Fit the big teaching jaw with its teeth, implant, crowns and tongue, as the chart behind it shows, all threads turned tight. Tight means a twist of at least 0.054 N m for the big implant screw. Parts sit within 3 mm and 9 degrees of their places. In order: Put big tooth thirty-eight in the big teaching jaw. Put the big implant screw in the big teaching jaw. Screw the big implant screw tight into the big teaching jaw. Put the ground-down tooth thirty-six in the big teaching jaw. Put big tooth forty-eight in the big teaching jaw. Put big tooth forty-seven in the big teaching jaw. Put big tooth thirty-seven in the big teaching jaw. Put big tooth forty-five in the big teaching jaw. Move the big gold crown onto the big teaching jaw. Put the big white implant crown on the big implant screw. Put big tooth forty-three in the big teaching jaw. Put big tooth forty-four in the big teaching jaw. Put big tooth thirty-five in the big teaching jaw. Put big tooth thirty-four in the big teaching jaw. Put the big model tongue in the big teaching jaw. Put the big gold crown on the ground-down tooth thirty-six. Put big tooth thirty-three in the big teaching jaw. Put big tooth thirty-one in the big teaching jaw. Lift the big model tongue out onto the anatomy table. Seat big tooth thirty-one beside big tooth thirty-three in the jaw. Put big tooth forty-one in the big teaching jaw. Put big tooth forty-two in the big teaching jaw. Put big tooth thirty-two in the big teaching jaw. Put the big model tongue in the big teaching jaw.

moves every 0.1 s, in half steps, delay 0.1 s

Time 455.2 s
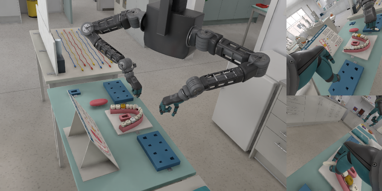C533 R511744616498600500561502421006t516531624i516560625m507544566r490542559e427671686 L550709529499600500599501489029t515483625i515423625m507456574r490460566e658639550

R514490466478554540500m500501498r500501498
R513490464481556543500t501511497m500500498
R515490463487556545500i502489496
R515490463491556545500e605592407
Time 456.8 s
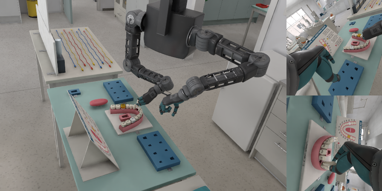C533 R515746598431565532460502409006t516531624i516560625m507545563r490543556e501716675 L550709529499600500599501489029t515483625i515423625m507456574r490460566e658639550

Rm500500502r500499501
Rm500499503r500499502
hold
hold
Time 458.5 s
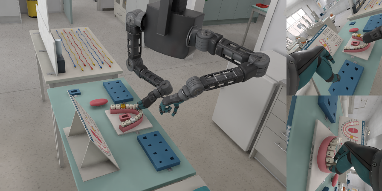C533 R515753597431565532460502408006t516531624i515560625m506544567r490541559e505716678 L550709529499600500599501489029t515483625i515423625m507456574r490460566e658639550

R502510499
R502510499
R500512500
R500512500
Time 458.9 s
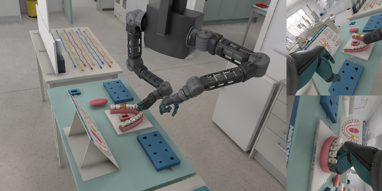C533 R515755597431565532460502408006t516531624i515561625m506544567r490541559e505716678 L550709529499600500599501489029t515483625i515423625m507456574r490460566e658639550

R500510500
R500500500t501506498i501494498
Rt502507498i501493498m500501500
Rm500501499r500501499
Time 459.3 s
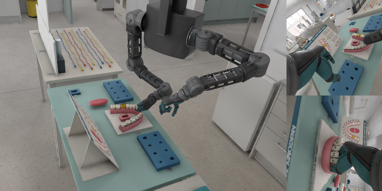C533 R515757597431565531460502408006t515531624i516560625m506544567r490541559e505716678 L550709529499600500599501489029t515483625i515423625m507456574r490460566e658639550

hold
Rm500500499
hold
Ri501494499
R500500500500502500500t500503499i500497499
Rt500499500i500501500
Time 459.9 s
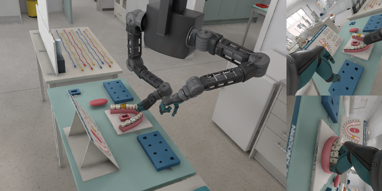C533 R515757597431565531460502408006t516531624i516560626m506544565r490542558e505716678 L550709529499600500599501489029t515483625i515423625m507456574r490460566e658639550

Rt500497500i500503500
R500500500t500496500i500504500
hold
Rt500499500
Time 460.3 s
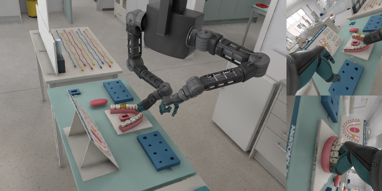C533 R515757597431565532459502409010t516528624i516563625m506544565r490542558e506716678 L550709529499600500599501489029t515483625i515423625m507456574r490460566e658639550

Rt500501500
Rt500501500i500502500m500499503r500499503
R504496498m500498504r500499505
R509492495m500498504r500499505
R518482491i499500500m500499504r500499504
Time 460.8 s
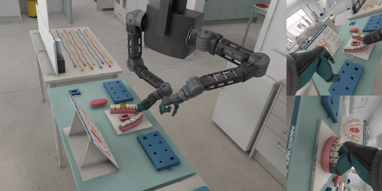C533 R516756597431565532459502409012t516528624i516566626m506542569r490541563e506716678 L550709529499600500599501489029t515483625i515423625m507456574r490460566e658639550

R527472486m500500502r500499503
R532460484497498499500m500500502e506498472
R529452486t499497500i500502500m500500502e486498460
R505452493497494495500t499485500i500514500e476500483
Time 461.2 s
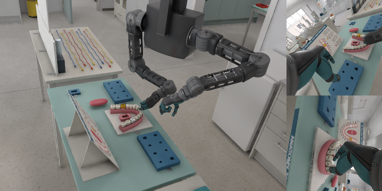C533 R521749594431566531460501408012t516528624i515567626m506542571r490540565e508716674 L550709529499600500599501489029t515483625i515423625m507456574r490460566e658639550

R478460500497488486500t500474500i500525500m500501502e473504527
R440476515496480479500t500478500e444504566
R407490524492474475500m500501501e404498589
R378498530491468469500m500501501e367482605
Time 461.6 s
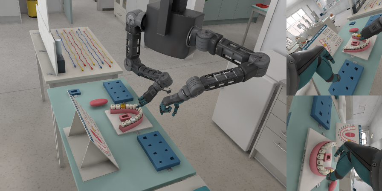C533 R511743595438576519473502404049t515503624i515591626m506543574r490540566e495716683 L551709529499600500599501489029t515483625i515423625m507456574r490460566e658639550

R364502533493464463500e347456613
R364504533495464462500e343428611
R368504531495466464500e348402599
R372506531498468465500e354380583
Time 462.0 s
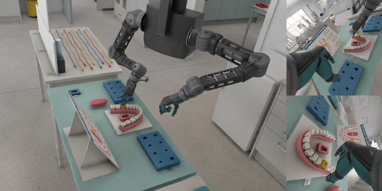C533 R487744600455589503496502400051t515501624i515592626m506543574r490540566e470708700 L550709529499600500599501489029t515483625i515423625m507456574r490460566e658639550

R374506530503466465500
R383504525503470467500
R396504521503474471500
R409508519505478475500
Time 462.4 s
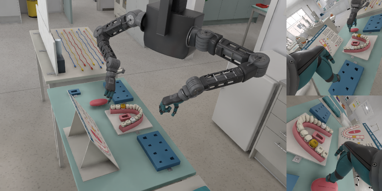C533 R461745606479598496523501403051t515501624i515592626m506543574r490540566e438675715 L550709529499600500599501489029t515483625i515423625m507456574r490460566e658639550

R415506518506480477500
R420504518506482477500
R425504515505482479500
R445504510504486485500e496494497
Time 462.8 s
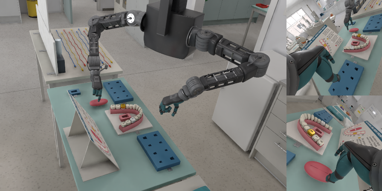C533 R444745610495600498536500407051t515501624i515592626m506543574r490540566e432662715 L550709529499600500599501489029t515483625i515423625m507456574r490460566e658639550

R465502506504490489500e504510498
R485502505503494492500
R495500503501498497500
hold
